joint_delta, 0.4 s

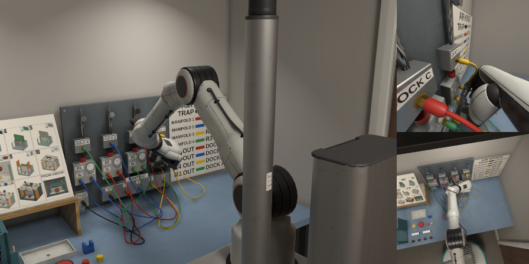R joints 7 46 80 125 -48 -22, 840 -233 135, 53 -8 -84, -7 -100 5, 0, tips 24 58 153, 26 75 156, 9 62 101, -14 58 89, -30 57 81. Torso joints 579. Base. Camera -507 652 689, 75 -61 -25, -63 -77 -1

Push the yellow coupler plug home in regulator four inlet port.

R500501499501499499500t501500500i500498499m500500501r500500500l500500500 B500500500
